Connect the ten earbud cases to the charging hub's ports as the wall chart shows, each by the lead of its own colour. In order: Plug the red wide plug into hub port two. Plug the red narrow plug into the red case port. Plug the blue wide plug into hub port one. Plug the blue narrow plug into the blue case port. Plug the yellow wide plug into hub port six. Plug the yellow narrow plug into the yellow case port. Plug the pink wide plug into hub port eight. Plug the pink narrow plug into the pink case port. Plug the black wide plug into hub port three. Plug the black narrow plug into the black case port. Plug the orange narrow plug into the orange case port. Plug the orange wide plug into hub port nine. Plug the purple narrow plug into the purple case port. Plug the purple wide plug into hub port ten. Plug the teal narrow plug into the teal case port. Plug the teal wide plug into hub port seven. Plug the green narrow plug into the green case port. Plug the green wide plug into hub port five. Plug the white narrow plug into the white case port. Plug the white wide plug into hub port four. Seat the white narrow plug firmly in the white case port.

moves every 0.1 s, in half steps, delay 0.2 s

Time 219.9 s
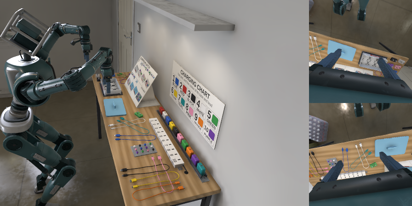C529 R437660570500600500465500594110e414617500 L388650651500600501465499594110e329607696

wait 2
R505502504502498499500
R511504510504496495500
R517506518507492492500
R521506525508488486500
R528508532513484483500
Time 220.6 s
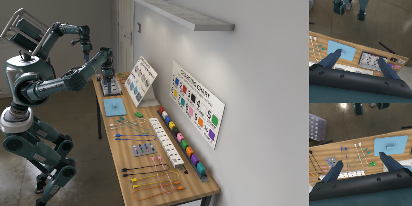C529 R439661572503600502462499593110e415618500 L388650651500600501465499594110e329607696

R535508540516480479500e504506502
R541506546517476474500e503502505
R546502554517472469500e504504507
R547500561519468466500e507508508
